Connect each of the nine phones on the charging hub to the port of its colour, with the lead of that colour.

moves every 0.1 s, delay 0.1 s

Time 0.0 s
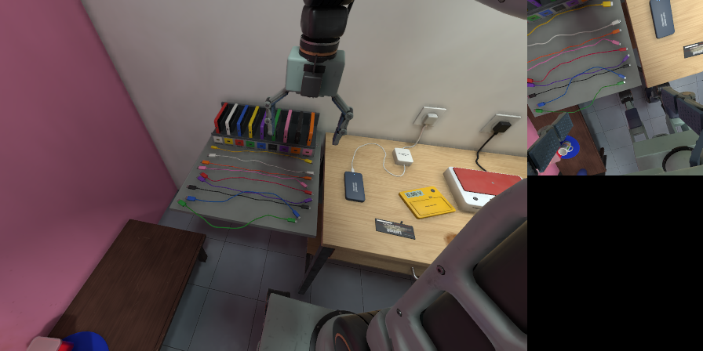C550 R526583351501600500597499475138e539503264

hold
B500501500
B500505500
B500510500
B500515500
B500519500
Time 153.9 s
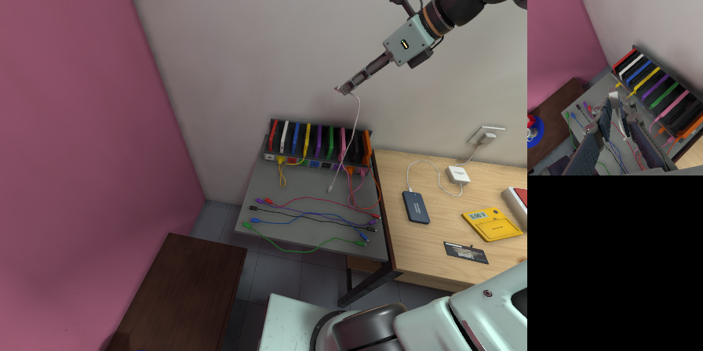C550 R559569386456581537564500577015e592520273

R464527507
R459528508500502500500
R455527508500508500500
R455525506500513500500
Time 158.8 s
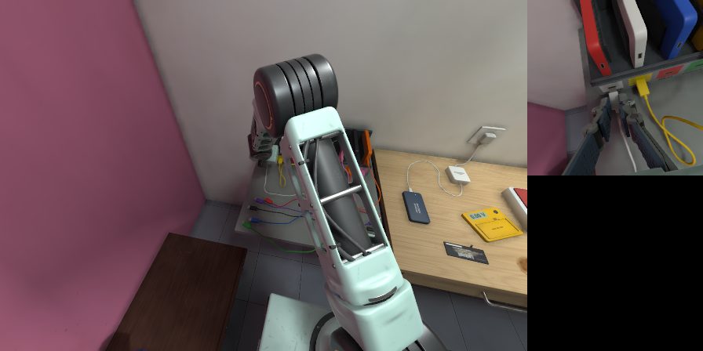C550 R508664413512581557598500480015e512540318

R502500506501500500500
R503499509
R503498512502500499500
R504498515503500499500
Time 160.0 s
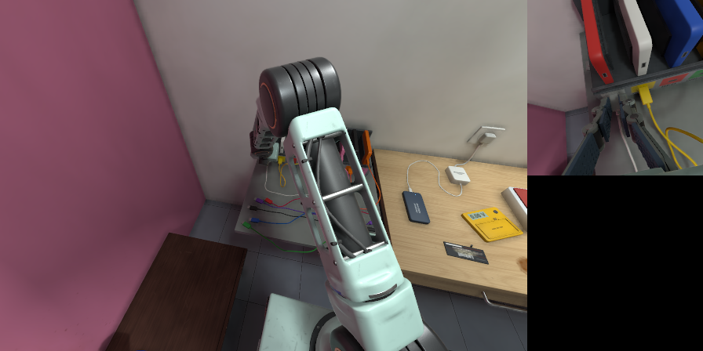C550 R509665416511581557598500481015e514541320

hold
R500500498
hold
hold
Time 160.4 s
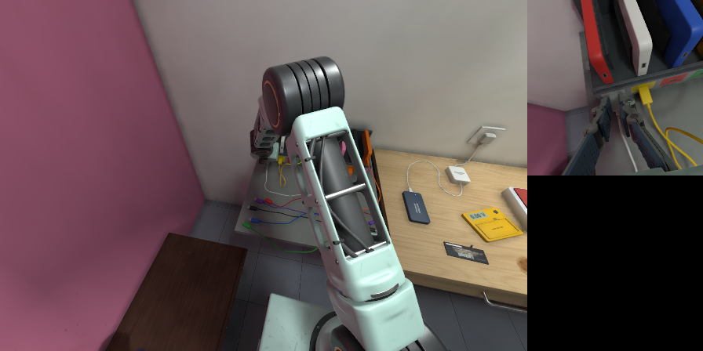C550 R509665416511581557598500481015e515541320

R500500499500500500510
R500499499500500500506
R498494494
R497489486
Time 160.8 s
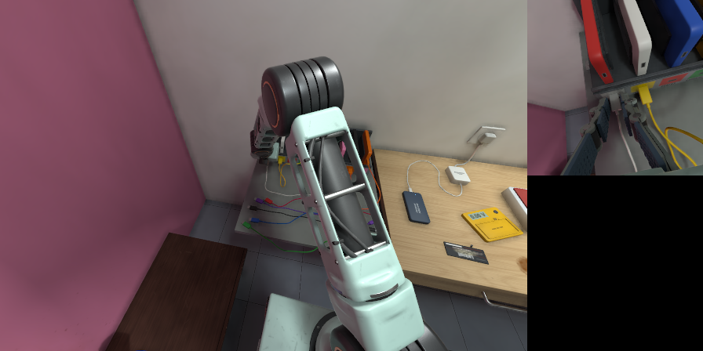C550 R509664416511581557598500481021e514540320

R495484475500503500500
R493480467500507499500
R492478462501512498500
R492476461501516498500
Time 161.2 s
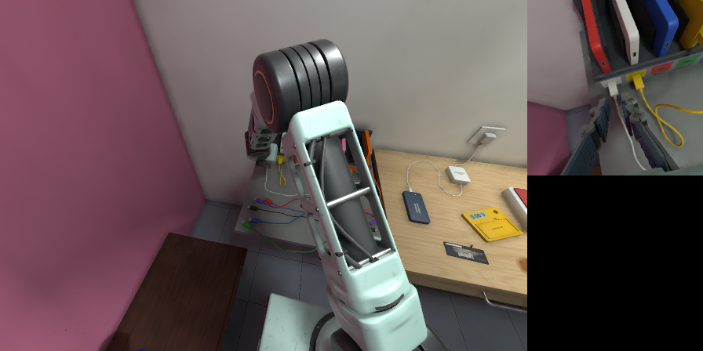C550 R506656404515581557597500474021e510530309

R499473464501518498500
R509472468501519498500e505482481
R525482476501520498500
R540493484501520498500
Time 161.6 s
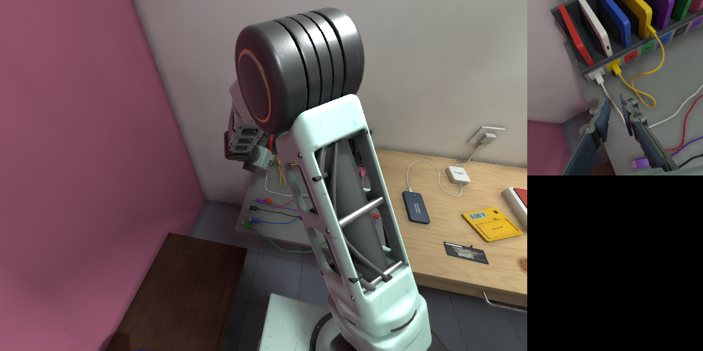C550 R506646390530579553588499453021e510524301

R546500489501519498500
R548502491501519498500
R548503491501519497500
R546503492501519497500
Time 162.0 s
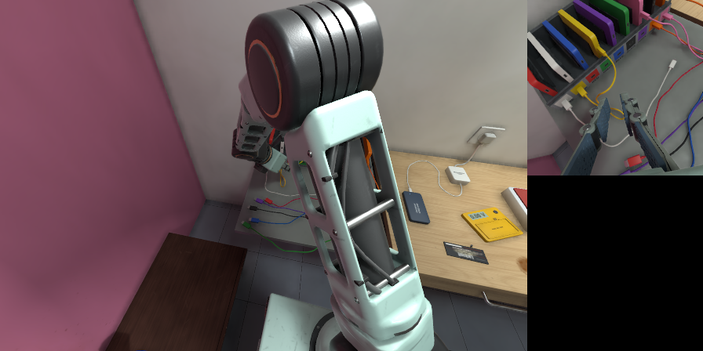C550 R525645385546577544571498429021e512523301

R547503491501519498500
R547503491502519498500
R547502492502518498500
R546504492501518498500
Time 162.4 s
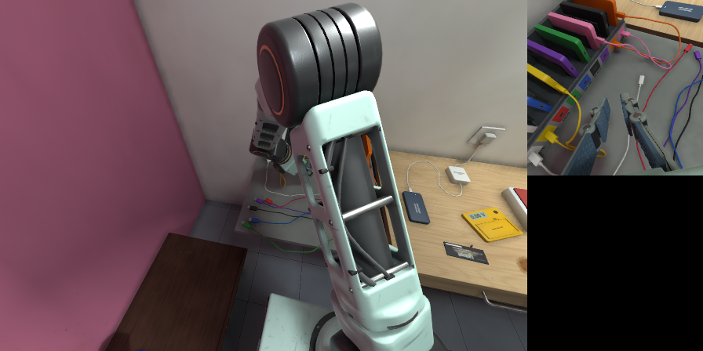C550 R546646380559575530548498412021e514525305

R545511492501519498500
R540519493502518498500
R527527495502516498500
R514532498501515498500
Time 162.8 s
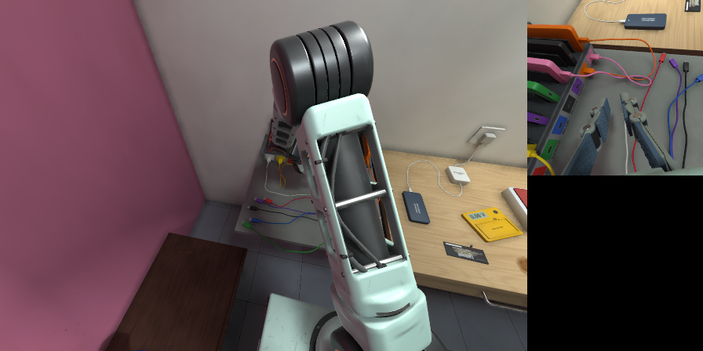C550 R567652377568572512518499402021e516534315

R505530500501511498500e499528522
R501523500501506499500e500520515
R500511500e499509506
R499503500500501500500e499503502
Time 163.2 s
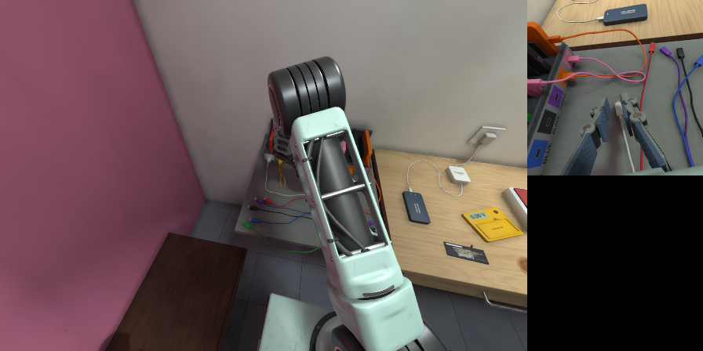C550 R569664376571571503504500400021e516543322

hold
hold
R500509500
R500517500
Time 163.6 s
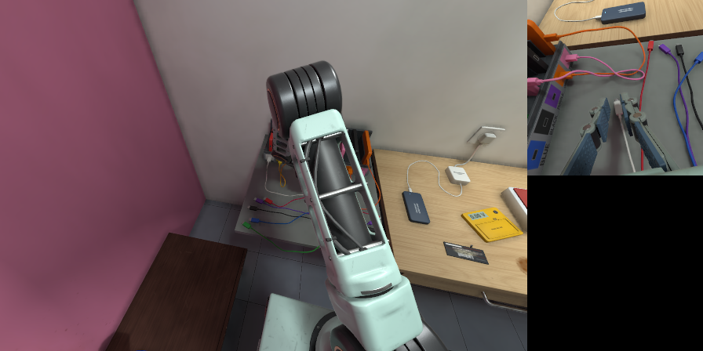C550 R569664376571570502503500400021e516543323

R500518500500499500500
R499513501
R499508500
hold
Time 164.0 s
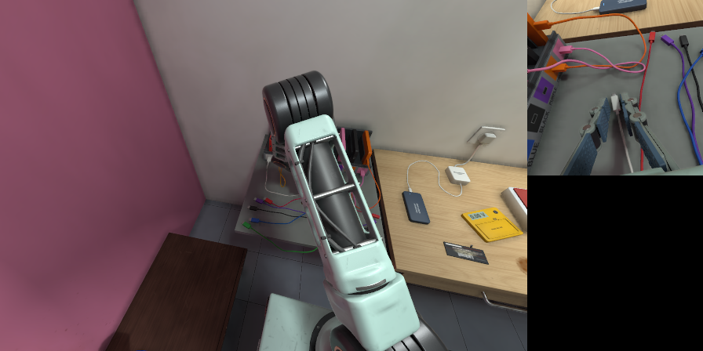C550 R569671376571570503504500400021e514548325

hold
R500502500500500501490
R500502500500500501490
R500502500500500500490
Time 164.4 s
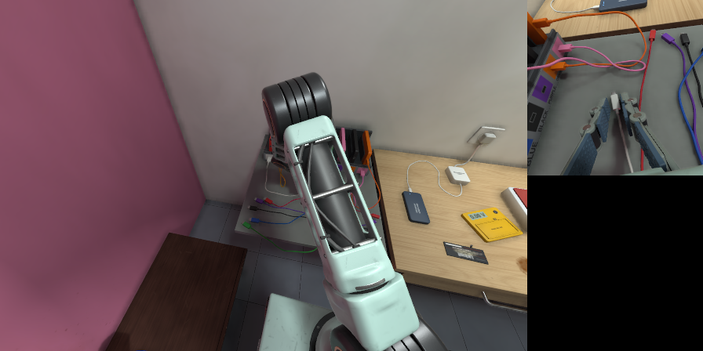C550 R569671376571571503504500400019e514549326

R500501502500500500486
R500501501
hold
hold
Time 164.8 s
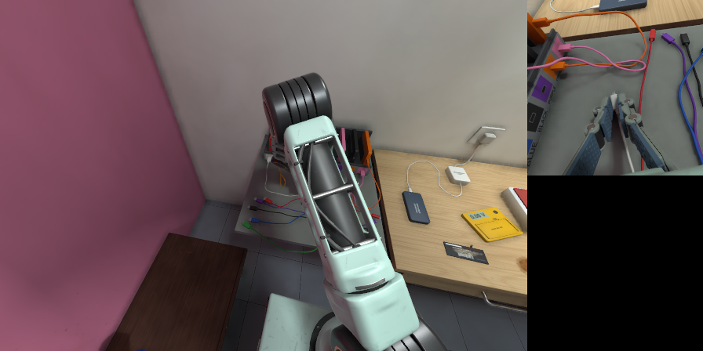C550 R569671376571571503504500400012e514549326

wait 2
R500500500
R498495504
R496486512
R494475520499499499500
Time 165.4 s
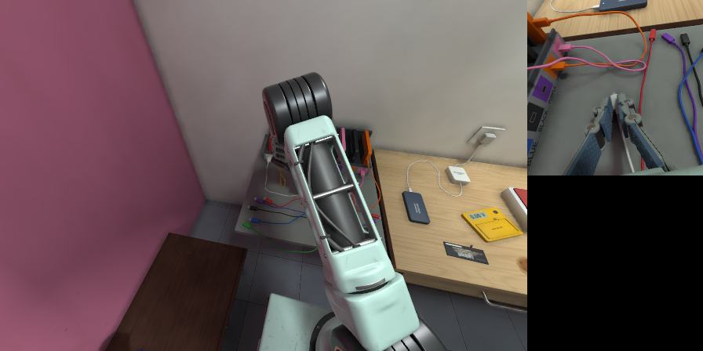C550 R568670377571571503504500400011e514548325

R492468525498498498500
R490463529498498498500
R490460531498498498500
R490460532497498497500
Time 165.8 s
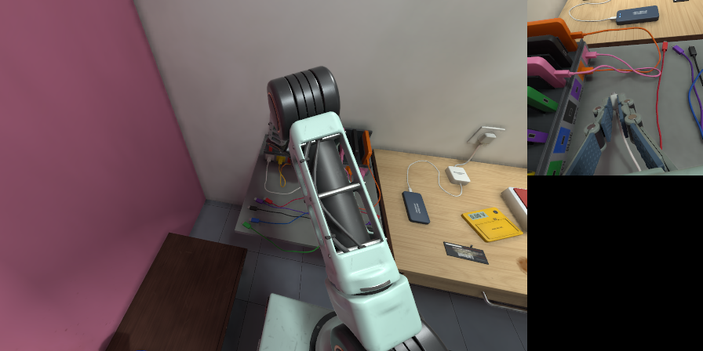C550 R564655390572569503507497400011e517545324

R490461532497497497500
R490461532497497497500
R490460531497497497500
R489461532497497497500
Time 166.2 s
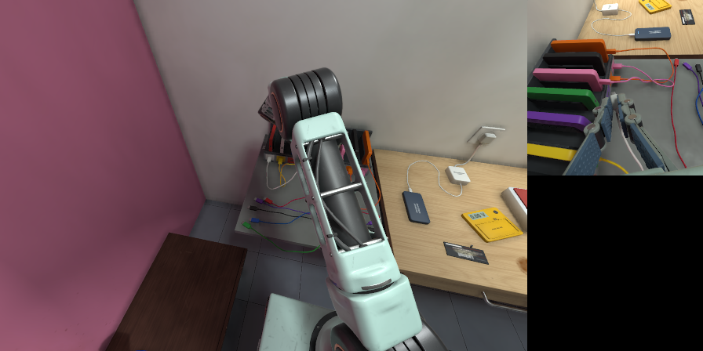C550 R560637404575566502510492401011e517548326

R489461532497497497500
R491461529497497497500
R493462521497497496500
R495463512498497496500
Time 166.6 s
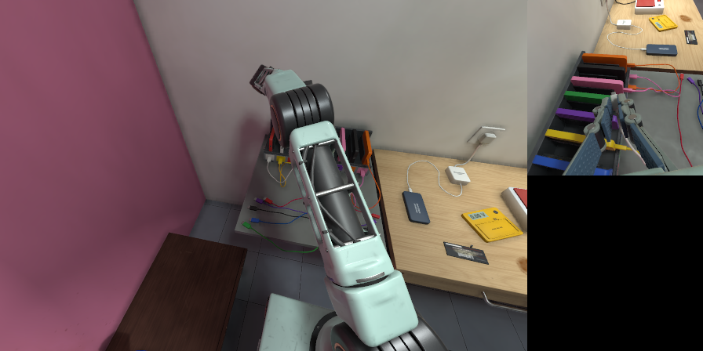C550 R556621415577564502513487402011e517556330

R498466502498497496500
R500466497497497497500
R500468495497497497500
R500470494497498497500
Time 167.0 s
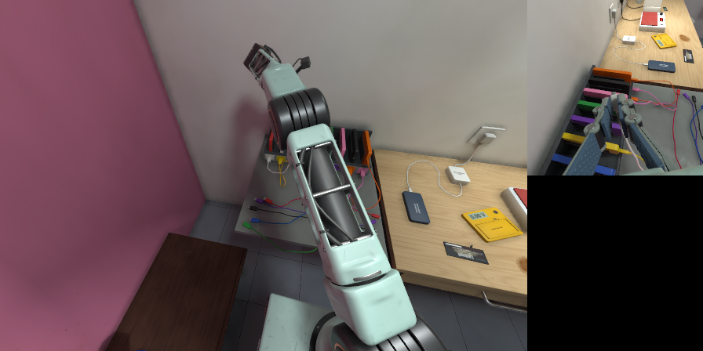C550 R555604418580560503517481403011e516554329

R500471494497498497500
R501472495497497497500
R501474495496497497500
R501474495496498497500
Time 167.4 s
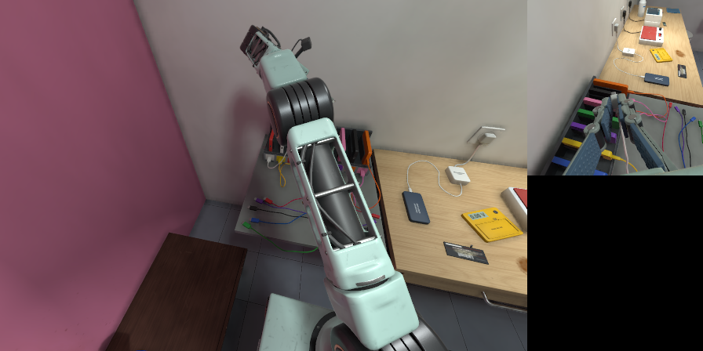C550 R555592415582557503520477405011e516550327

R501475495497498497500
R502476495497498497500
R502476495497497497500
R503476495497497496500
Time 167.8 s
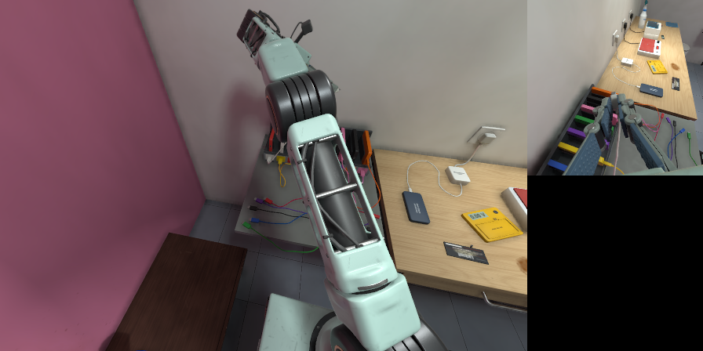C550 R555581413584554503522471407011e516547325

R504474494497498496500
R505474494497498496500
R507472494497498496500
R508469494498498495500
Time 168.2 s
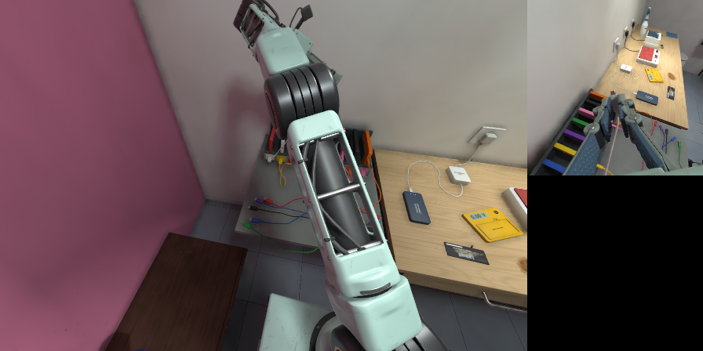C550 R555574411585552504526465410012e515544322

R510468493498498494500
R503481496497497497500e503493496
R500491500497498498500
R501496499499499499500
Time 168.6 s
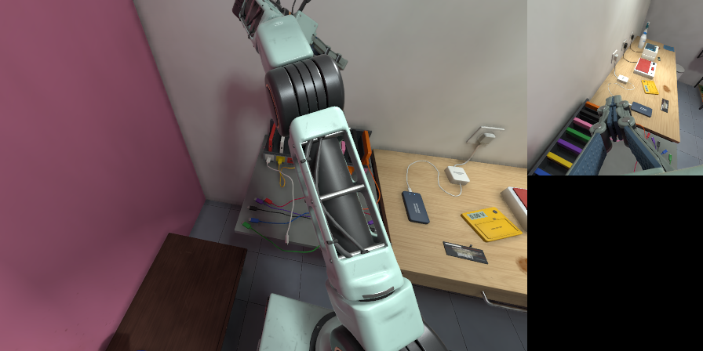C550 R557562409588547505527460412000e516540320

hold
hold
hold
R500500500
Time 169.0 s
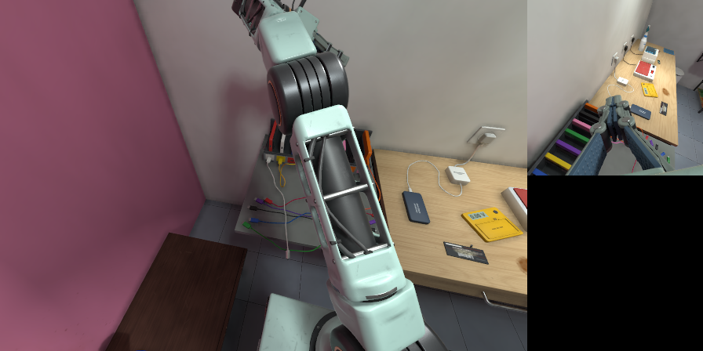C550 R557561409588546506527459413000e516540320

hold
hold
hold
hold
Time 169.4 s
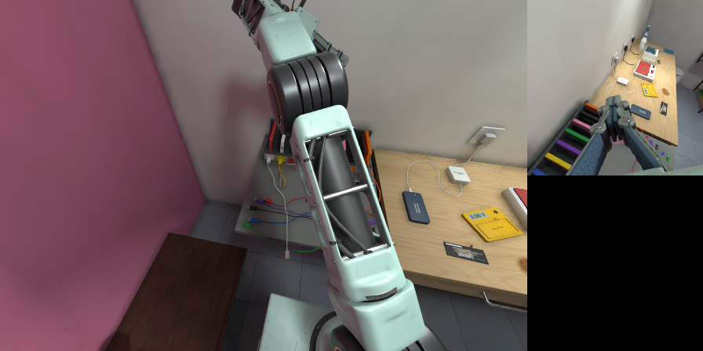C550 R557561409588546506527459413000e516540320

hold
hold
hold
R497508493499498502524
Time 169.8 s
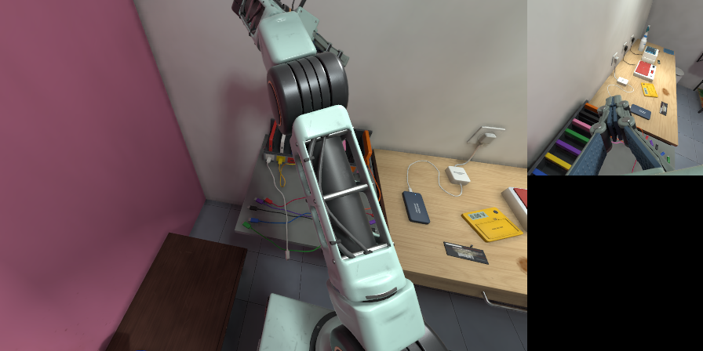C550 R557561409588546506527459413000e516540320

R493516485497497505500
R489522477495495508500
R486529473493493510500
R485532469493492511500
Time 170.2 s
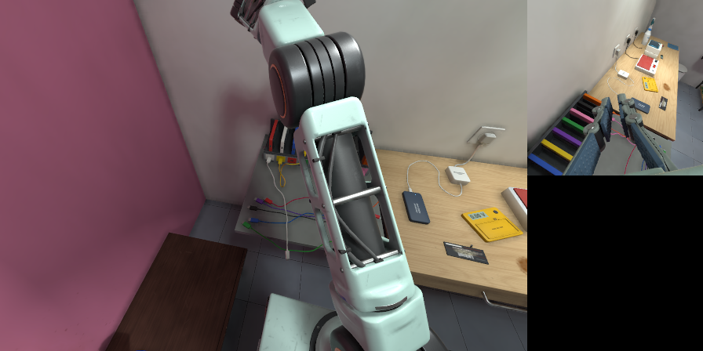C550 R554568403585552508534458416019e517530312

R484535467492491513500
R484536466491491513500
R485536466491492513500
R484536466491492514500
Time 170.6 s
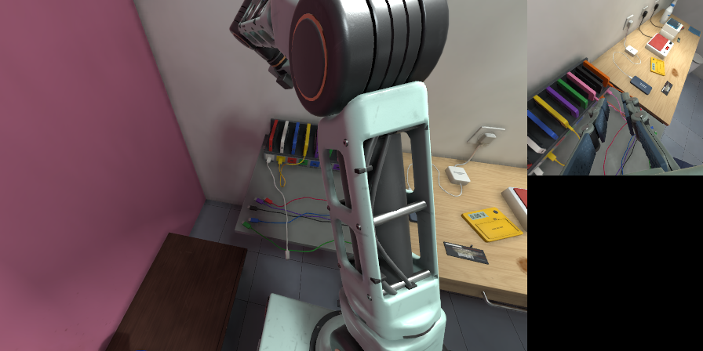C550 R547583389573567512552456427024e521518299

R484535468492492513500
R484536467492491513500
R484537467491491513500
R485536468491491513500
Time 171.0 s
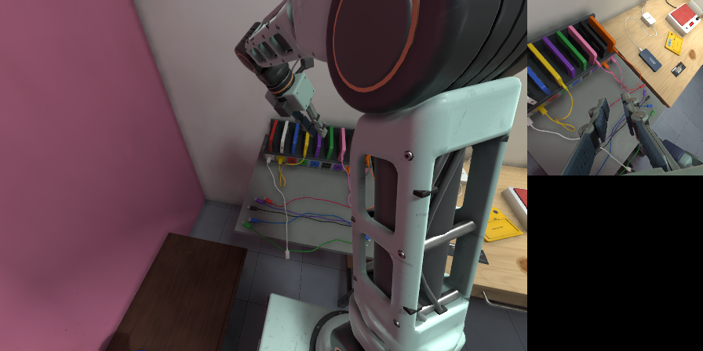C550 R539601373555583512572460442024e528510286

R485537468491491513500
R485536467491492513500
R485536468492492513500
R485537469492491513500
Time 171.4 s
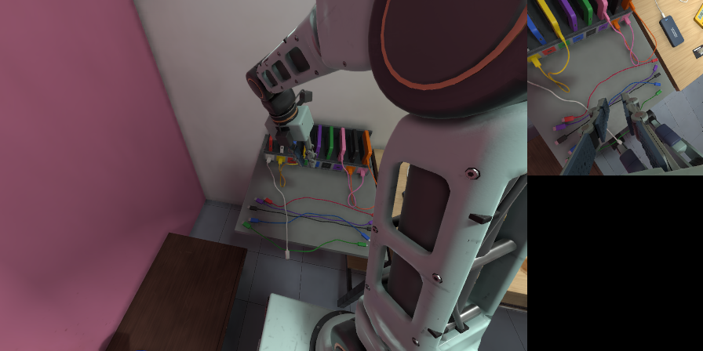C550 R533615360539592507584467456024e531508283

R485537468491491513500
R486539470491491513500
R488541472491491513500
R492543475492491513500
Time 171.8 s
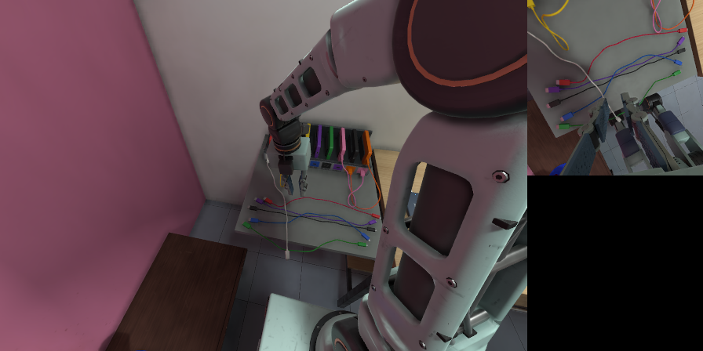C550 R527632346521598500594480472024e534508282

R494545478492492513500
R496546481493493511500
R497546484494493509500
R499543488496496506500
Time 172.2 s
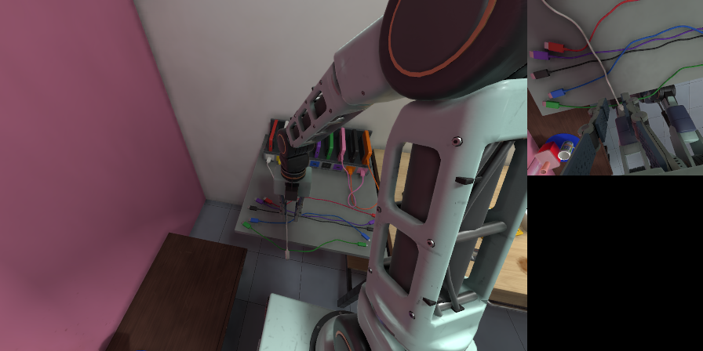C550 R524652336504599489599495485024e537512293

R499537493
R499528496
R500520498
R500511500
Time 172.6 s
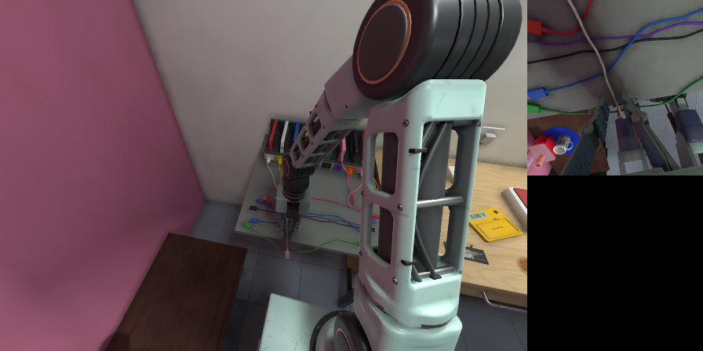C550 R523670332499599486599500489024e537521307

hold
hold
R500501501500500500490
R500501501500500500490
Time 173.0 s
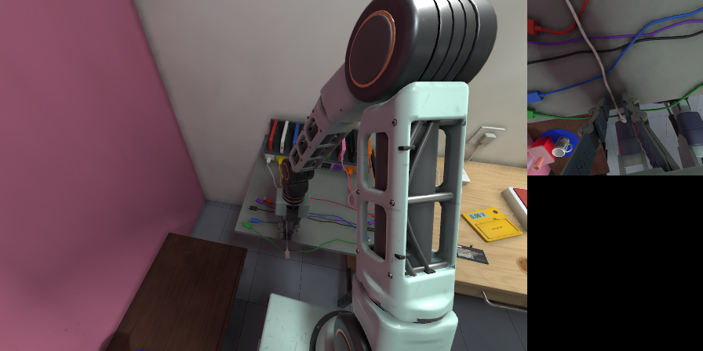C550 R523671332499599486599500489024e537522308

R500501501500500500490
R500500500500500500484
hold
R500500500
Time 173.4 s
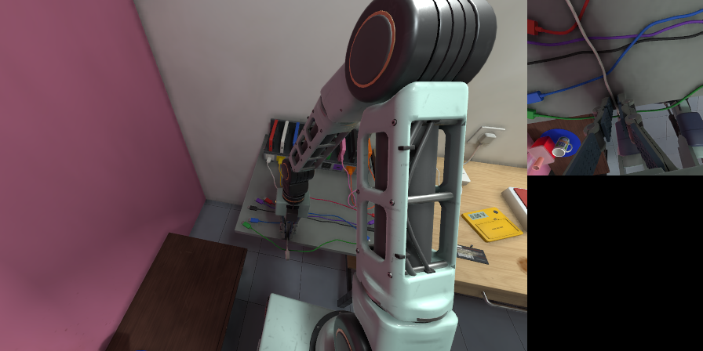C550 R523671332499599486599500489008e537522308

hold
hold
R500498500
R502488500
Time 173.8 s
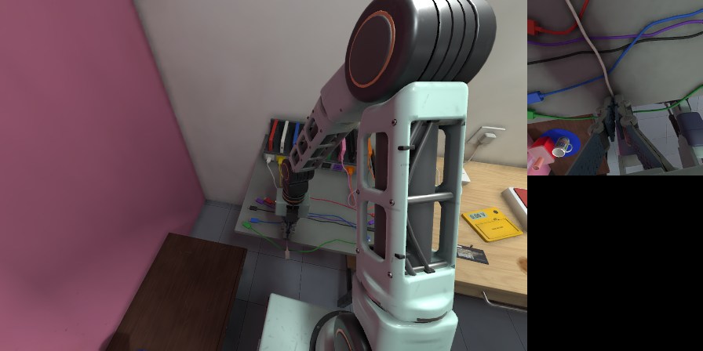C550 R523671332499599486599500489002e537522308

R503477500500499500500
R504470501500495500500
R505468501500490500500
R507470504500485500500
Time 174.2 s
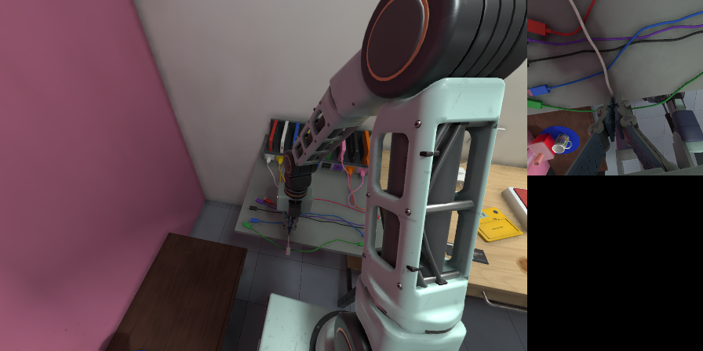C550 R525661333499599486600500494002e539515298

R509476508499483500500
R512484513499482500500
R515490517500482500500
R517495519500482500500
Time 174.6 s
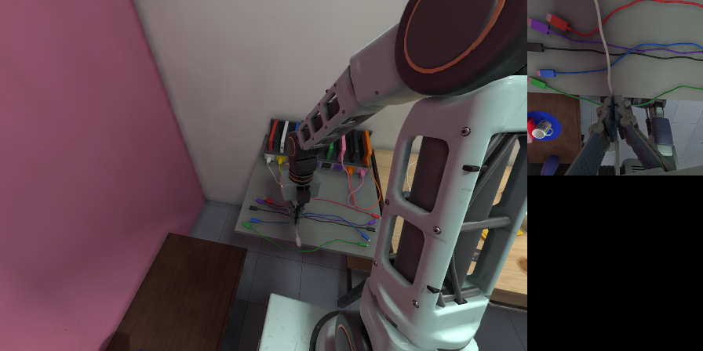C550 R528652336502599486599500517002e542513294

R517499520500482500500
R516501520500482500500
R516500520501482500500
R516500520501482500500
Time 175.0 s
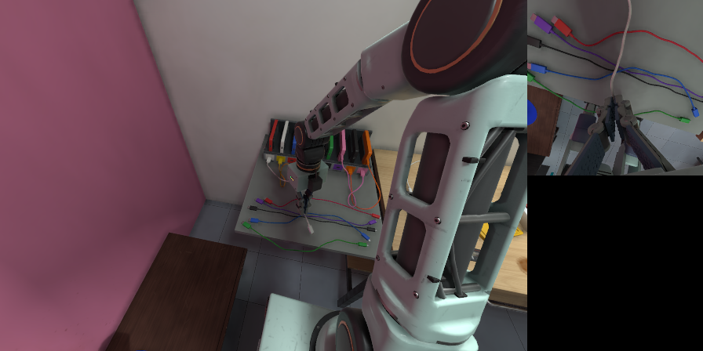C550 R537651346506599487589501546002e546515299

R517500520500482499500
R517500520500482499500
R517500520501482500500
R517500520501482500500
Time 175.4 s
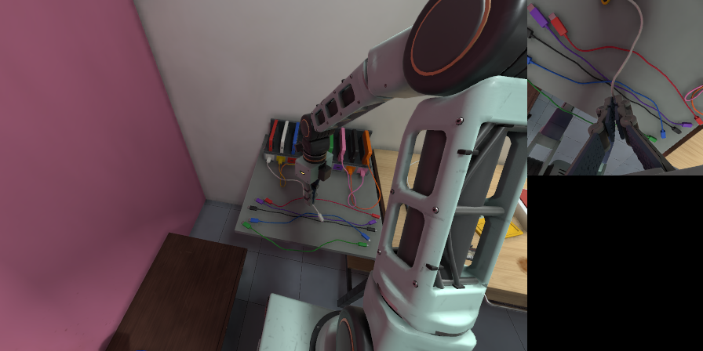C550 R544651354510599489572500569002e550518302

R517500520500482500500
R516500520500482500500
R517501520501482500500
R516501520501482500500
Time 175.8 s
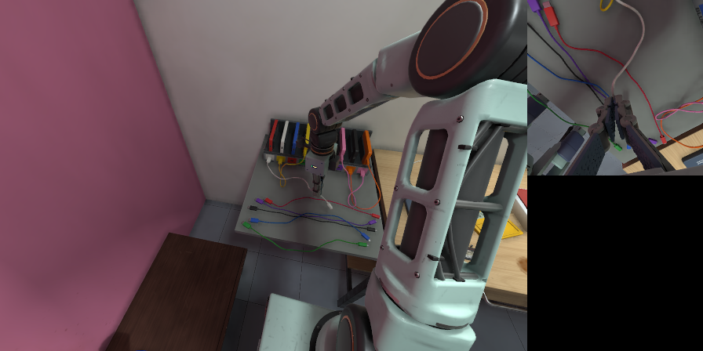C550 R551651362512599492553501585002e553521305

R515502520501483500500
R514506520501483500500
R510512518500482500500
R504519516500482500500
